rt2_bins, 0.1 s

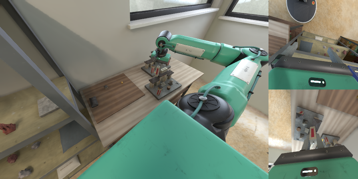R 413 -550 1091, 6 -17 -98, 94 35 0, 21. L 315 278 1222, 0 0 -100, 0 100 0, 110. Base. Head -41 48. Camera 112 -53 1478, 50 -44 -75, -66 -75 0

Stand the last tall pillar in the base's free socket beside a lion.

0 118 112 127 128 128 119 254 128 128 128 128 128 128 0 128 128 128 128 128
